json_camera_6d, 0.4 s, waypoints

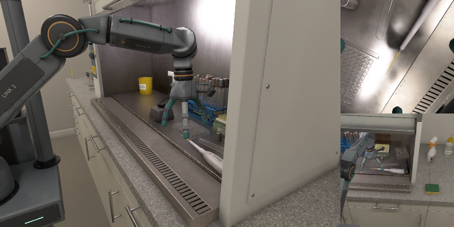R 49 40 698, 5 97 25, -88 16 -44, 142, tips 0 -81 146, 70 41 147, -70 41 147. Camera 323, -1 -95 -32
{"arm": {"position": [0.049, 0.040, 0.698], "rotation": [0.466, 0.199, -0.862, -0.884, 0.160, -0.440], "gripper": 0.142, "thumb": [0.000, -0.081, 0.146], "index": [0.070, 0.041, 0.147], "middle": [-0.070, 0.041, 0.147]}}

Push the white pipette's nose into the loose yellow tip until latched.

{"arm": {"position": [0.051, 0.042, 0.690], "rotation": [0.466, 0.199, -0.862, -0.884, 0.160, -0.440], "gripper": 0.125, "thumb": [0.000, -0.069, 0.147], "index": [0.060, 0.035, 0.147], "middle": [-0.060, 0.035, 0.147]}}
